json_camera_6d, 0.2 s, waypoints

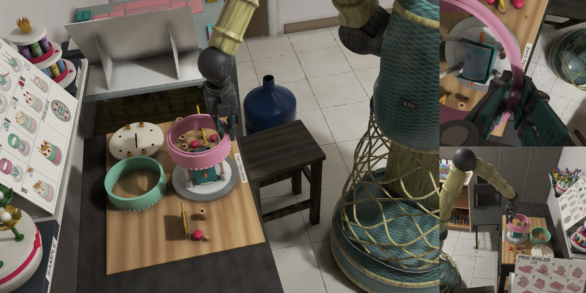R 18 -42 1381, 13 71 69, 98 -21 3, 14. Camera 1104, -11 -71 -69
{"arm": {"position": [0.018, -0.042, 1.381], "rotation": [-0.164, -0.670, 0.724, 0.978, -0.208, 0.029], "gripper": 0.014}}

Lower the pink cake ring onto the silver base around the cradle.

{"arm": {"position": [0.022, -0.018, 1.403], "rotation": [-0.163, -0.670, 0.724, 0.978, -0.206, 0.030], "gripper": 0.008}}
